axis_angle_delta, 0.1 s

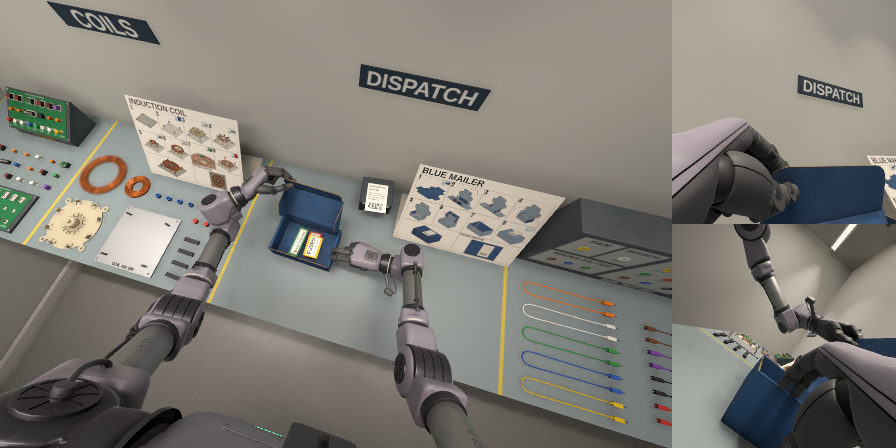R 420 50 919, 3 62 -78, 1 78 62, 73, tips 15 3 125, 24 90 125, 5 91 125, -11 40 66, -27 38 60. L 555 264 1100, 35 -81 -48, -78 3 -62, 0, tips 20 -49 123, 22 -62 127, 5 -55 127, -12 -43 55, -28 -40 51. Base. Camera 215 16 1786, 35 10 -93, 28 -96 0

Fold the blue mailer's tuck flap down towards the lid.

right position: -0.4 -0.4 -1.3; rotation: -0.92 0.32 -0.24 3.0; gripper: 5.8; thumb: 0.0 0.0 -0.1; index: 0.0 -0.2 0.1; middle: 0.0 -2.7 -0.3; ring: 0.0 0.0 0.0; little: 0.0 0.0 0.0
left position: -0.4 0.0 -1.0; rotation: 0.50 0.79 0.35 0.8; thumb: -0.3 -1.5 -0.7; index: -0.1 1.8 -0.6; middle: 0.0 1.3 -0.6; ring: 0.0 0.0 0.0; little: 0.0 0.1 0.0
base: 0.0 0.0 0.0
